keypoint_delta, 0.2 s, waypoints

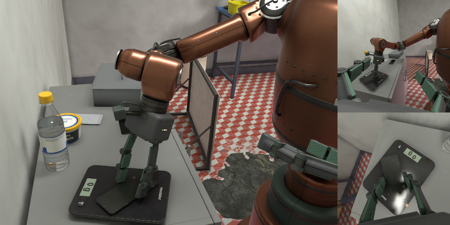R -69 509 561, -25 93 -26, -73 0 69, 61. L 218 309 447, -53 11 84, 81 38 46, 138. Camera 1356, 2 50 87, 100 -4 0

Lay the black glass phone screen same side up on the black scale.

R500502500499501504505501498 L500500500
